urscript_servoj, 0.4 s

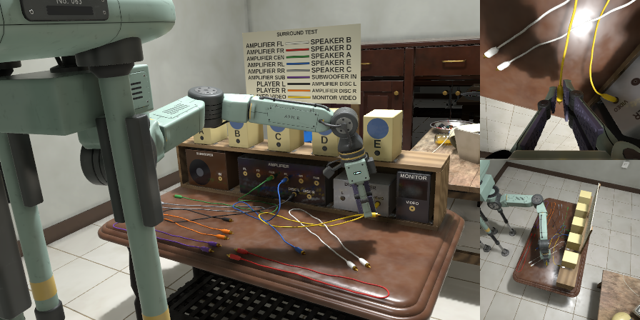R joints -9 97 100 88 -96 -67 -5, 713 -372 88, 7 -22 -97, 96 29 0, 10. Torso joints 387. Base. Camera -380 -588 562, 85 45 -28, 45 -89 -8
servoj([-0.1542, 1.6869, 1.7507, 1.5290, -1.6748, -1.1687, -0.0821])
rq_move(233)
set_torso([0.387])
set_base([0.000, 0.000, 0.0000])

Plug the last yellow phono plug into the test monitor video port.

servoj([-0.0092, 1.7467, 1.7696, 1.3951, -1.6525, -1.2109, -0.6007])
rq_move(254)
set_base([0.000, 0.000, -0.0002])
